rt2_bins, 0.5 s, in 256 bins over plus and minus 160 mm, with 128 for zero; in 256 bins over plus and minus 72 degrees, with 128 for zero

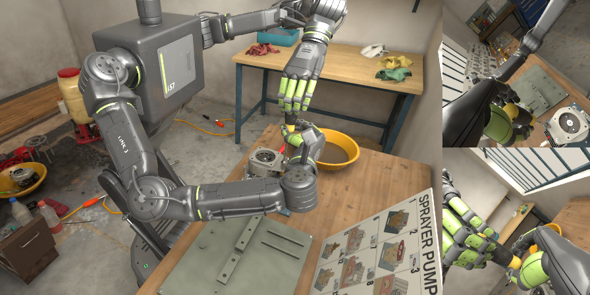R 462 -35 1091, -76 64 -4, 65 76 -5, 20, tips 15 27 124, 24 62 126, 7 63 125, -10 43 56, -22 42 51. L 452 -30 1154, 0 -1 -100, 8 100 -1, 46, tips 15 -16 124, 21 -77 126, 4 -78 125, -12 -78 122, -28 -80 109. Base. Camera 604 -639 1476, -40 70 -60, 87 48 -2

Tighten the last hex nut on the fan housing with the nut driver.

0 129 129 129 128 128 128 240 128 128 128 128 128 128 128 128 128 128 128 128 128 128 128 128 128 128 128 128 128 132 128 128 128 128 128 128 128 128 128 128 128 128 128 128 128 128 128 128
